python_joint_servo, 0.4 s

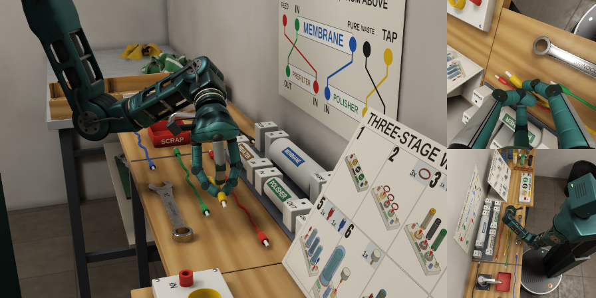R joints 43 12 108 -56 -83 -125, 287 -391 82, -11 -40 -91, 31 85 -42, 8, tips 0 18 129, 9 5 151, -8 5 151. Torso joints 657. Base. Camera -184 -1300 538, 44 83 -34, 88 -48 -3
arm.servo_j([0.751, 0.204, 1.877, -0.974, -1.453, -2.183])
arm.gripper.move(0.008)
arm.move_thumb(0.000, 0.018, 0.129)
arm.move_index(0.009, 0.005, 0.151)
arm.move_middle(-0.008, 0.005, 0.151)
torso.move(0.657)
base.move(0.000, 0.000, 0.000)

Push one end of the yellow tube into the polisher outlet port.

arm.servo_j([1.086, 0.379, 1.994, -0.583, -1.516, -2.406])
arm.gripper.move(0.000)
arm.move_thumb(0.000, 0.018, 0.128)
arm.move_index(-0.004, -0.003, 0.143)
arm.move_middle(0.004, -0.003, 0.143)
